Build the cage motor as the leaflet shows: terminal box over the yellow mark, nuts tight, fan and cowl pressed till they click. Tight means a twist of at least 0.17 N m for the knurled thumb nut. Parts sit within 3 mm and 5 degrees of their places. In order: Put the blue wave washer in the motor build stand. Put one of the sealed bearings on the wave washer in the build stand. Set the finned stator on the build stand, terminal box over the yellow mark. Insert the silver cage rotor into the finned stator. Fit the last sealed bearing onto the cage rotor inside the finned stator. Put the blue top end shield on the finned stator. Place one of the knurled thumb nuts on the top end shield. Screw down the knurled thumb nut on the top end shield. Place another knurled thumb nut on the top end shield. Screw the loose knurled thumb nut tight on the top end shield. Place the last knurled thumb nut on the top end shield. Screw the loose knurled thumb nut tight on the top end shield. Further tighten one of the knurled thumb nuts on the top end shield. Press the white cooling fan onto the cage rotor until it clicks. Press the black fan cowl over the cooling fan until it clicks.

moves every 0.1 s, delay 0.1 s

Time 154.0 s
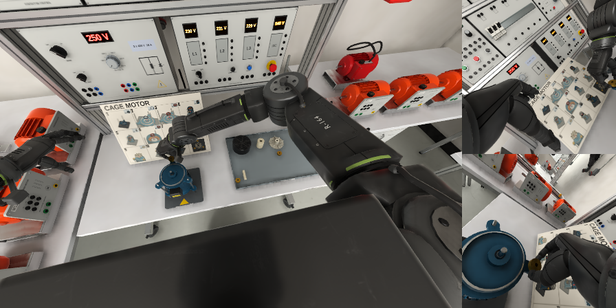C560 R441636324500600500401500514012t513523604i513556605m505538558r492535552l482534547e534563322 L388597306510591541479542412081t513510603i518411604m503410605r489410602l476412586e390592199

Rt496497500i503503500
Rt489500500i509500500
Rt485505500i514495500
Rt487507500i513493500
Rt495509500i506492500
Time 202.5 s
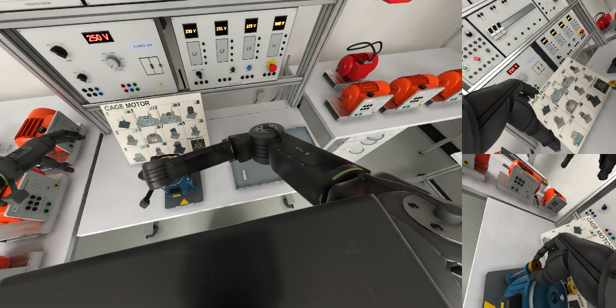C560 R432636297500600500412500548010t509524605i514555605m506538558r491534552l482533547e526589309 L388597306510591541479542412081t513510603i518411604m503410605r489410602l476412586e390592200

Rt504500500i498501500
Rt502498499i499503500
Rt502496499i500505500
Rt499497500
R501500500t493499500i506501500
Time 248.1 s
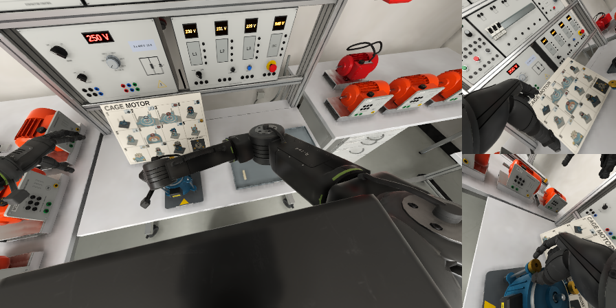C560 R432637297500600500412500548015t508521605i516560605m506538558r491534552l482533547e526590309 L388597306510591541479542412081t513510603i518411604m503410605r489410602l476412586e390592200

Rt505498499i497501500m500499504r500500502l500499502
Rt508496499
Rt505504500i495501500r500500502l500500502
Rt502506500i498496500l500500501
hold
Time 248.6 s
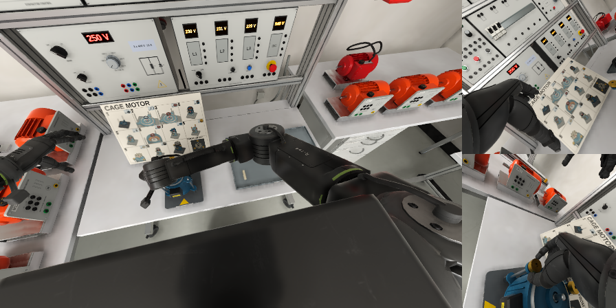C560 R432637297500600500412500548014t512522605i513560605m506537562r492534555l482533550e526590309 L388597306510591541479542412081t513510603i518411604m503410605r489410602l476412586e390592200

Rt501501500i500495500
Ri500494500
Rt500506499i500496499
Rt501511497i501492498m500500498r500500498l500500498
Rt501513496i501492497m500500497l501500498
Rt501513496i501491497r500500498
Rt501512497m500500497r500500498l501501498
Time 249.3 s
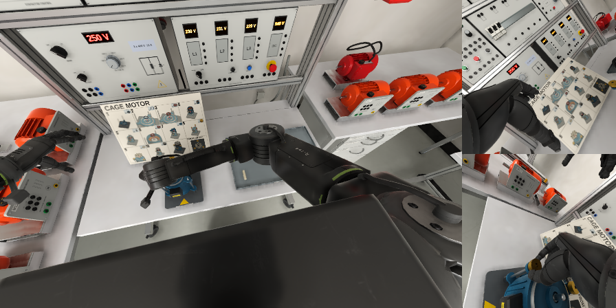C560 R433637297500600500412500548009t512524605i513556605m506537560r492534553l482533548e526590309 L388597306510591541479542412081t513510603i518411604m503410605r489410602l476412586e390592200

Rm500500497r500500498
Rr500500498l500500498
Rm500500497r500500498l500500498
hold
Rm500500498r500500498l500500498
Rm500500498r500500498
hold
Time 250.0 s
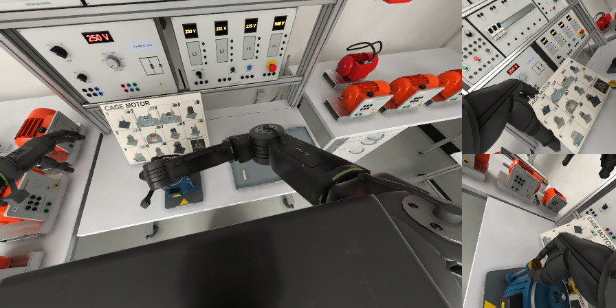C560 R432637297500600500412500548009t512524605i512556605m506537554r492534549l482533544e526590309 L388597306510591541479542412081t513510603i518411604m503410605r489410602l476412586e390592200

hold
Rm500501499r500501499l500501499
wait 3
Rr500501499l500501499
hold
hold
Rt501506498i501494498m500500501r500499501l500499501
Rt500497500i500503500m500500502r500499502l500499502
Rt499495500i501505500r500499503
Rt495497500i505504500m500500502l501500502
Rt489501500i510500500m500500502r500500502
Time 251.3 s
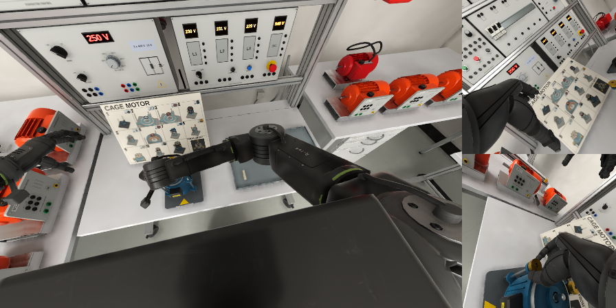C560 R432637297500600500412500548015t512521605i513559605m506538555r492534549l481534544e526590309 L388597306510591541479542412081t513510603i518411604m503410605r489410602l476412586e390592200

Rt487505500i513495500
Rt490507500i510493500m500500502r500500501l500500501
Rt497508500i504492500r500500501
Rt504510500i497490499
Rt508512499i494489497r500500501l500500501
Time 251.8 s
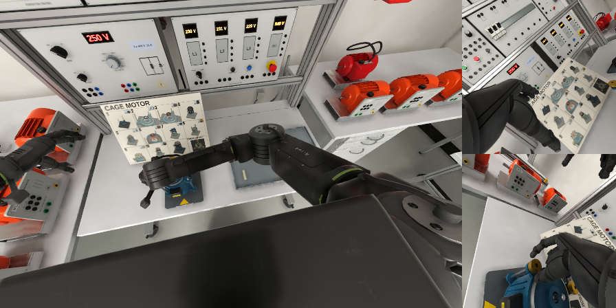C560 R432637297500600500412500548006t499527605i527552605m506538557r492535551l482534546e526590309 L388597306510591541479542412081t513510603i518411604m503410605r489410602l476412586e390592200

Rt509508500i494492498m500500501
Ri495494498
Rt509506499r500500501
Rt510507498i495494497
Rt510507498i494493497
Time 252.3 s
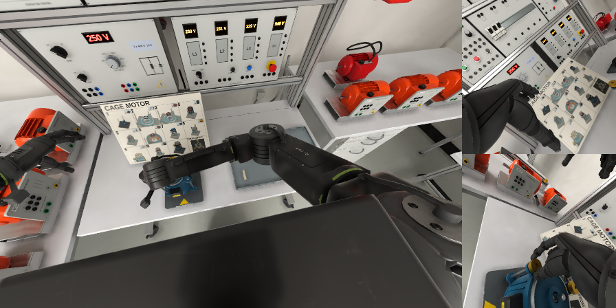C560 R432637297500600500412500548004t502528605i523552606m506538558r492534552l482534547e526590309 L388597306510591541479542412081t513510603i518411604m503410605r489410602l476412586e390592200

Rt511508497
Rt510509497i494492497
Rt510510497
hold
Rt504500500i498501500
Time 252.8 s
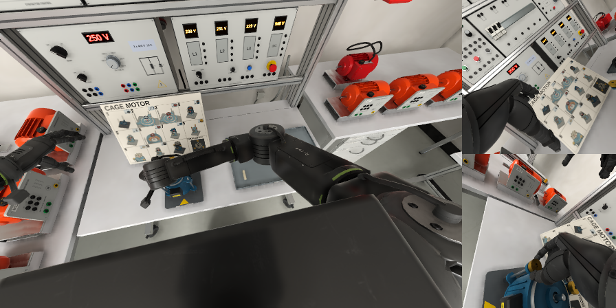C560 R433637298500600500412500548010t511524605i514555605m506538558r492535553l482534547e526590309 L388597306510591541479542412081t513510603i518411604m503410605r489410602l476412586e390592200

Rt503497500i499504500
Rt502496500i499505500
Rt498497500i502503500
Rt491500500i508501500
Rt486504500i513496500
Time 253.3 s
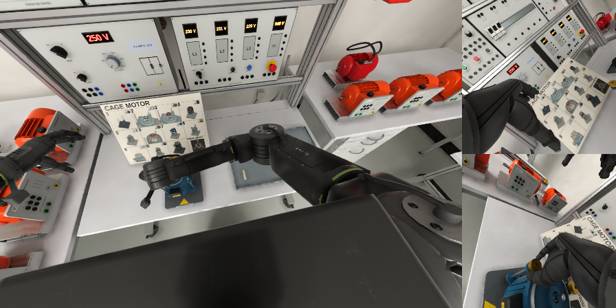C560 R432637297500600500412500548016t512520605i513560605m506538558r492535553l482534547e526590309 L388597306510591541479542412081t513510603i518411604m503410605r489410602l476412586e390592200

Rt486507499i513494500
Rt493508499i507492499
Rt499510499i499491499
Rt505512499i494489498
Rt508511499i494490497
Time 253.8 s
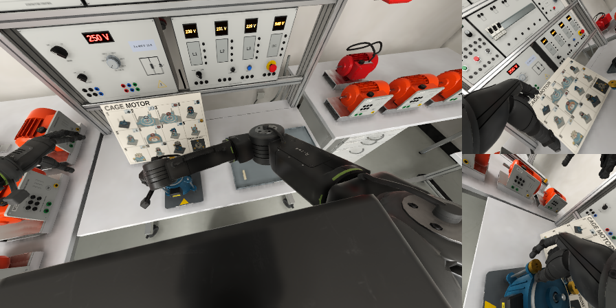C560 R432637298500600500412500548004t500528605i525550605m506538558r492535553l482534547e526590309 L388597306510591541479542412081t513510603i518411604m503410605r489410602l476412586e390592200

Rt509507500i496493498
Rt509507499i496494497
Ri495494497
Rt510507498i494494497
Rt510508497i493494497
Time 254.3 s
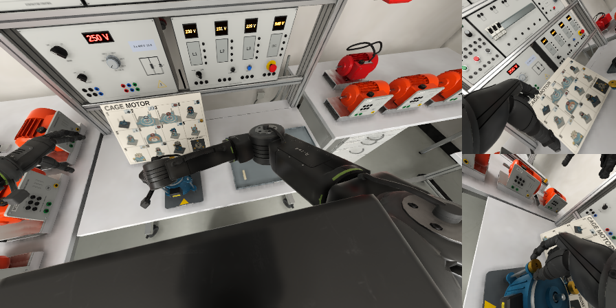C560 R432637297500600500412500548005t503527605i522552605m506538558r492535553l482534547e526590309 L388597306510591541479542412081t513510603i518411604m503410605r489410602l476412586e390592200

Rt511509497i494493497
Rt510510497i494492497
Rt510511497
hold
Rt505498500i499503501
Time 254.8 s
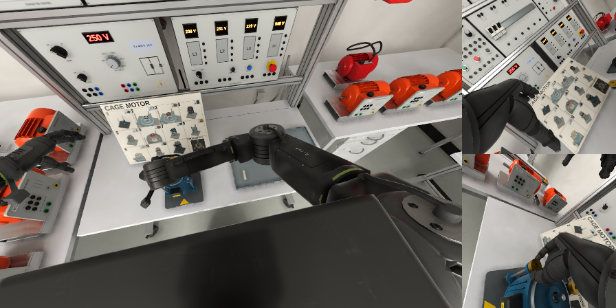C560 R433637298500600500412500548010t509524605i513555605m506538558r492535553l482534547e526590309 L388597306510591541479542412081t513510603i518411604m503410605r489410602l476412586e390592200

Rt503496500i499505501
Rt501496500i500505500
Rt495498500i506502500
Rt488502500i511498500
Rt485506500i513494500
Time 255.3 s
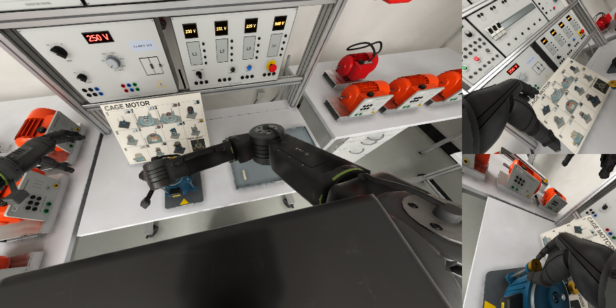C560 R432637297500600500412500548016t510520605i515560605m506538558r492535553l482534547e526590309 L388597306510591541479542412081t513510603i518411604m503410605r489410602l476412586e390592200

Rt490508499i510493499
Rt498509500i503492499
Rt503512499i497490498
Rt508511499i494489497
Rt509507500i495493498
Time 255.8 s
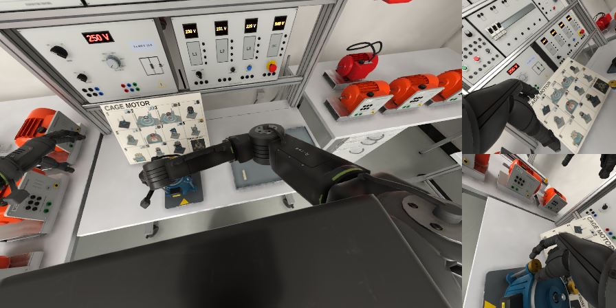C560 R432637298500600500412500548003t500529605i525550605m506538558r492535553l482534547e526590309 L388597306510591541479542412081t513510603i518411604m503410605r489410602l476412586e390592200

Ri495494498
Rt509506499i495494498
Rt510507498i494494497
Rt511507497i494494497
Rt511508497i494493497
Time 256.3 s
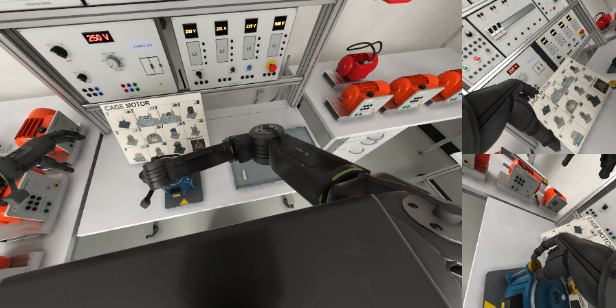C560 R432637297500600500412500548006t503526605i521552605m506538558r492535553l482534547e526590309 L388597306510591541479542412081t513510603i518411604m503410605r489410602l476412586e390592200

Rt511509497i495492497
Ri496491497
Rt509511497
Rt505500500i497502500
Rt504497500i498505500
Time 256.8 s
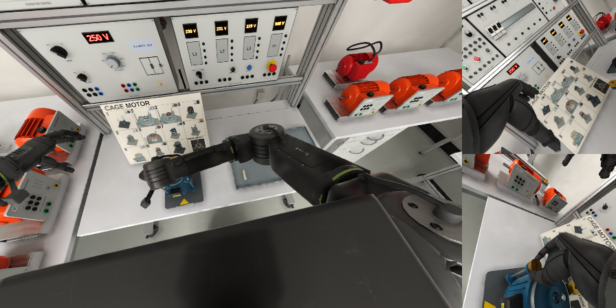C560 R433637298500600500412500548010t511524605i513555605m506538558r492535553l482534547e526590309 L388597306510591541479542412081t513510603i518411604m503410605r489410602l476412586e390592200

Rt503496500i499505500
Rt497497500i503503500
Rt490500500i509500500
Rt485505500i513495500
Rt486507499i512493500
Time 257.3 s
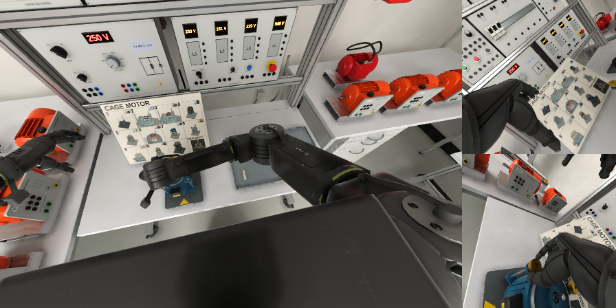C560 R432637297500600500412500548016t507520605i518560605m506538558r492535553l482534547e526590309 L388597306510591541479542412081t513510603i518411604m503410605r489410602l476412586e390592200

Rt494509499i505492499
Rt501511499i499491499
Rt508512500i495489498
Rt510507500i495492498
hold
